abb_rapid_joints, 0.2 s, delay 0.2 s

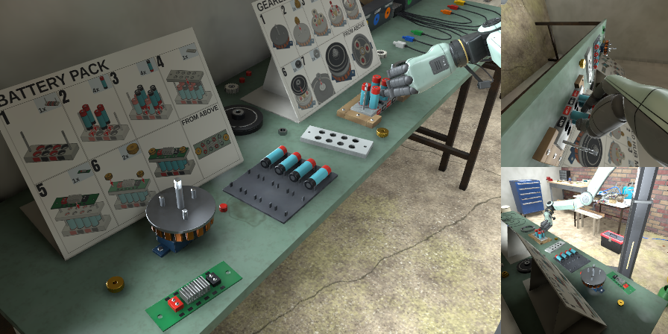R joints 0 24 57 62 -92 -167, 619 216 51, 48 66 -57, -81 59 0, 5, tips 20 41 148, 21 75 150, 8 54 75, -14 52 67. Torso joints 745. Base. Camera -537 393 642, 79 12 -60, 14 -99 -1
MoveAbsJ [-0.1,24.4,57.2,62.3,-91.8,-167.3], vmax, fine, tool0;
g_MoveTo 4.6;
Set_thumb [19.9,41.0,148.1];
Set_index [20.8,75.2,149.9];
Set_middle [8.5,54.4,75.4];
Set_ring [-13.5,52.2,67.4];
Set_torso [744.6];
Set_base [0.0,0.0,0.0];

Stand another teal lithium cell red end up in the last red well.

MoveAbsJ [-0.1,24.4,57.4,62.2,-91.9,-167.1], vmax, fine, tool0;
g_MoveTo 4.0;
Set_thumb [19.9,39.9,148.1];
Set_index [20.8,76.2,150.0];
Set_middle [8.5,53.6,76.1];
